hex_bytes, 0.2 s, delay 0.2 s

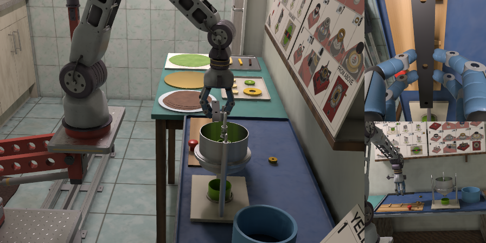R 118 559 1276, -2 100 0, 100 2 -4, 20, tips 18 -18 146, 18 18 146, -18 18 146, -18 -18 146. Camera 675, 1 42 91, 100 -2 0

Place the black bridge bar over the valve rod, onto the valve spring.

5DF76A66D81580881CF52800800800800800800800800800800800800
